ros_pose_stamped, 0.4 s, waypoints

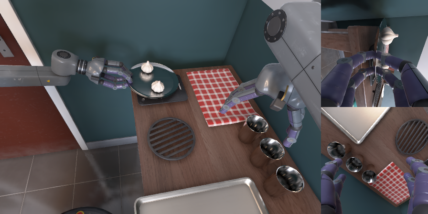R 655 -320 1073, 0 0 -100, 0 100 0, 151, tips 22 -87 176, 22 87 176, -22 87 176, -22 -87 176. L 705 192 893, 60 -71 -36, 23 -28 93, 0, tips 22 9 175, 22 -7 175, -22 -7 175, -22 8 175. Camera 251 -248 1478, 54 31 -78, 56 -83 6
right_pose: {position: {x: 0.6546, y: -0.3204, z: 1.0734}, orientation: {x: 0.000, y: -1.000, z: 0.000, w: 0.001}}
right_gripper: {position: 0.1513}
right_thumb: {thumb_x: 0.0221, thumb_y: -0.0874, thumb_z: 0.1760}
right_index: {index_x: 0.0221, index_y: 0.0872, index_z: 0.1761}
right_middle: {middle_x: -0.0221, middle_y: 0.0872, middle_z: 0.1761}
right_ring: {ring_x: -0.0221, ring_y: -0.0872, ring_z: 0.1761}
left_pose: {position: {x: 0.7050, y: 0.1924, z: 0.8929}, orientation: {x: 0.776, y: 0.283, z: 0.193, w: 0.530}}
left_gripper: {position: 0.0000}
left_thumb: {thumb_x: 0.0221, thumb_y: 0.0085, thumb_z: 0.1754}
left_index: {index_x: 0.0221, index_y: -0.0070, index_z: 0.1747}
left_middle: {middle_x: -0.0221, middle_y: -0.0070, middle_z: 0.1746}
left_ring: {ring_x: -0.0221, ring_y: 0.0084, ring_z: 0.1753}

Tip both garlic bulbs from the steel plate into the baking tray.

right_pose: {position: {x: 0.6541, y: -0.3206, z: 1.0737}, orientation: {x: 0.000, y: -1.000, z: 0.000, w: 0.000}}
left_pose: {position: {x: 0.7052, y: 0.1920, z: 0.9209}, orientation: {x: 0.772, y: 0.282, z: 0.197, w: 0.534}}
left_thumb: {thumb_x: 0.0223, thumb_y: -0.0203, thumb_z: 0.1576}
left_index: {index_x: 0.0221, index_y: 0.0328, index_z: 0.1489}
left_middle: {middle_x: -0.0221, middle_y: 0.0302, middle_z: 0.1494}
left_ring: {ring_x: -0.0221, ring_y: -0.0313, ring_z: 0.1475}
